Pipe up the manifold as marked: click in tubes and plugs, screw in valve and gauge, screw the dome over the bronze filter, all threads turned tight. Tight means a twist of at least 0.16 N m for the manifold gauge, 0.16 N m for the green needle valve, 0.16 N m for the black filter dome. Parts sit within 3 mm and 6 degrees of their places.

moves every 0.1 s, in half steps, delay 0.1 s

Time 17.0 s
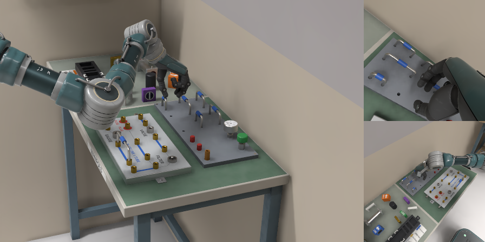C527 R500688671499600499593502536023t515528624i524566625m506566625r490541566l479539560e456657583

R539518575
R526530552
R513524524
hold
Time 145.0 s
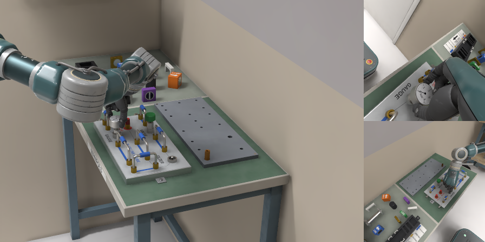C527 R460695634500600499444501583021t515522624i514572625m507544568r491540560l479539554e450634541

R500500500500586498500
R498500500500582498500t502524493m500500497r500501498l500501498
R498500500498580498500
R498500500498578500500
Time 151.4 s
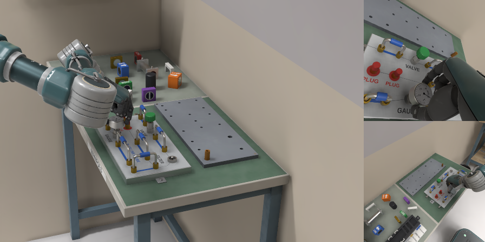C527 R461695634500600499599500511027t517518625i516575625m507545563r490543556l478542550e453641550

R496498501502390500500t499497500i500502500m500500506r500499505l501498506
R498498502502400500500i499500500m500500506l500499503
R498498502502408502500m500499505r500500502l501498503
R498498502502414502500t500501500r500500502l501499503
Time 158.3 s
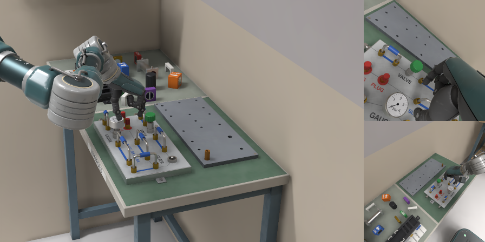C527 R472688630500600499593500537030t511515624i515577625m507544567r490543558l478541552e447635538

R593498463500502500500m500500506r500497504l501499506
R591500463t502504500i500497500m500499505r500498506l501499505
R591500463t501510500i500491500
R593500463t501513500i501488500
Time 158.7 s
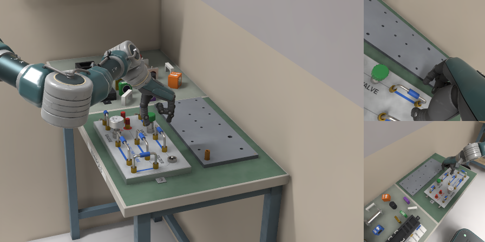C527 R493688621499600499593501537028t514517625i515576625m507543573r490540564l479539559e444632534

R593500463t501503500i501497500
R591502463t501510498i502489498m500500498r500501498l500501499
R589510463500502498500t500503500i500497500m500500501r500501500l500501500
R583522466t500505499i500495499m499500500
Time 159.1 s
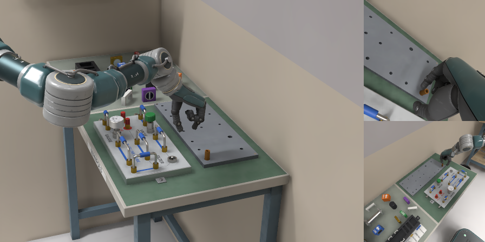C527 R513688613499600499593501537011t516528624i516564625m507543573r490541565l479539559e445632534

R559536477t501513496i501488496m500501498r500500498l500500498e512506518
R532542488t500501500i500499500m500501500r500499501l500499500
R511528495t500506499i500495499m500500499r500500499l500500499
Rt499492502i499508502m500500502r500500502l500500501
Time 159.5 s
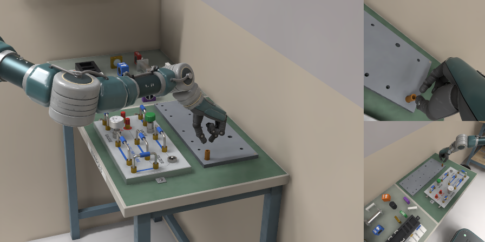C527 R524696609499600500593501536002t516535623i516559624m506544573r490540565l478539558e447633538

hold
Ri499506502
hold
hold
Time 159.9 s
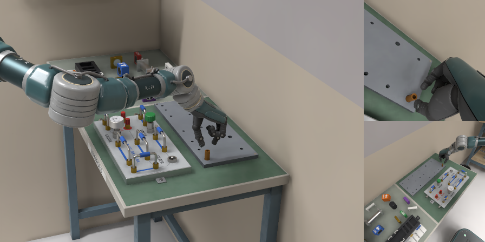C527 R524696609500600500593500536011t515528624i515565626m507544574r490540566l478539559e447634538

R496498501
hold
hold
R498498502
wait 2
R496510501
R496524501
R498532502
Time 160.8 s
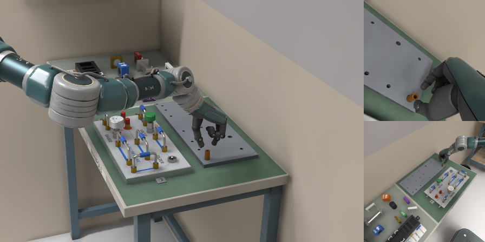C527 R524698609500600500593500536011t515528624i515565626m507544574r490540566l478539559e447634538

R498528502t500502501i500496500
R496522501t500505501i500494500
R496516501t500505500i501494500
R498508502t500506500i501493500
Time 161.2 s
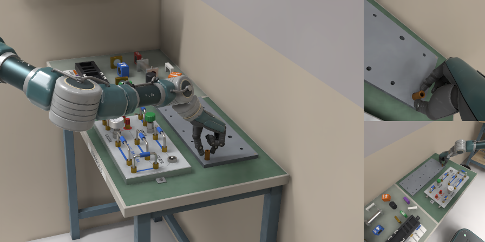C527 R524703609500600500593500536006t515531625i515561626m507544574r490540566l478539559e447636539

Rt500506500
Rt500504499i500496499
Rt501508497i501492497m500500498r500500498l501500499
R496496500t501512495i502488495m500500497r500500497l501500497
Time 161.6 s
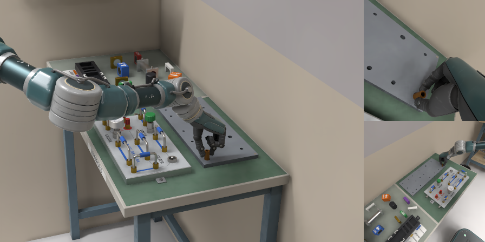C527 R524704609500600500593500536003t515533625i516559626m507544574r490540566l478539559e448637539

R494470499i502488495m500500497
R486440498m500500497r500500497l501500497
R455432490m500500497r500500497
R424444480m500500497r500500497l500500498
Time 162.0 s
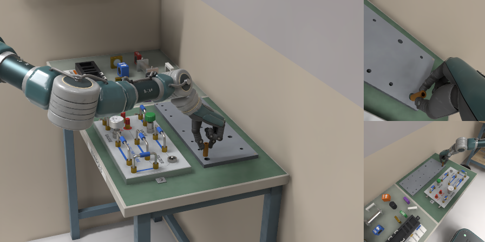C527 R522697608500600500593500536002t515534624i516558625m507544570r490540562l479539556e447635537

R405470474m500500497r500500497l500500498
R405492474e452484446
R426510483m500500497r500501497l500501498e465486461
R455518490e480494479
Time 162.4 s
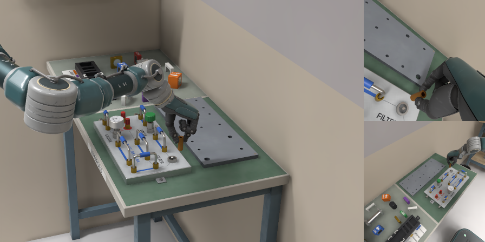C527 R504692603500600500593500536002t515534624i516558625m507544567r491540559l479539553e438631526

R480514498m500500497e493506495
Rr499501499l500501499e496504498
R498500502
hold
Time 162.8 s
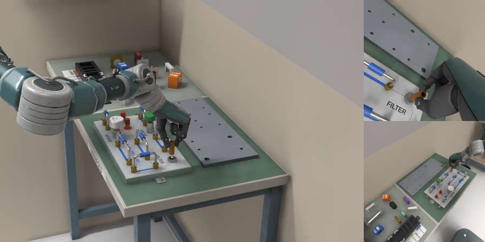C527 R500694602500600499593500536002t515534624i516558625m507544564r490541557l478541552e435631523

Rm500501499r500501499l500501499
R498500502
R498502502500500498500
R498506502
R498508502
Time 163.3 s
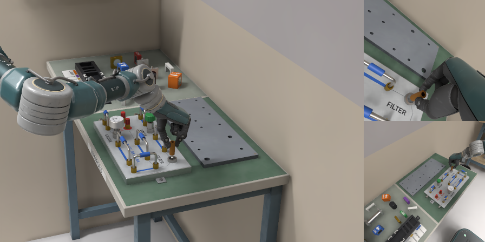C527 R500695602500600500593500536003t515534624i516558625m507545563r490542556l478542551e435631523

R498510502
R498510502
R496508500
R496508500
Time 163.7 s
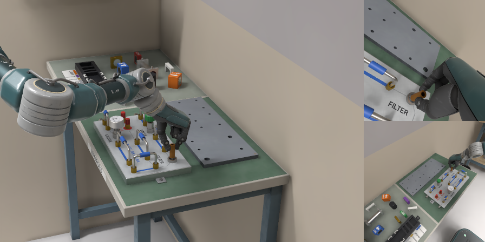C527 R500697603500600500593500536003t515534624i516558625m507545563r490542556l478542551e435631523

R498508500
R498510502
R498510502
R496508501
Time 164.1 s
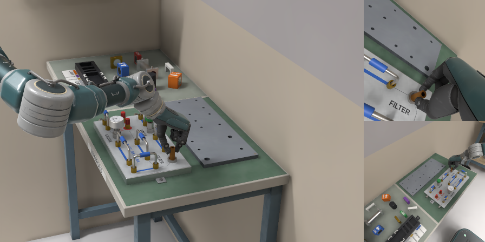C527 R500699602500600500593500536003t515534624i516558625m507545563r490542556l478542551e435632524

hold
R498502502
hold
hold
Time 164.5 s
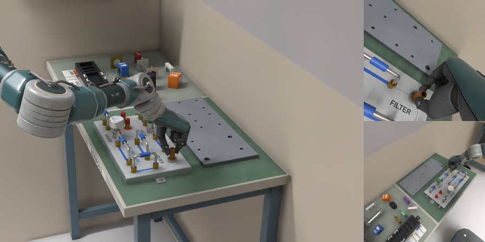C527 R500700602501600500593500536003t515534624i516557625m507545563r490542556l478542551e436632524

Rt501508498i501492498
R498498502t500503499i500497499
R496496501t500499500i500501500
R498492502t500499500
R498468504t500498500i500502500
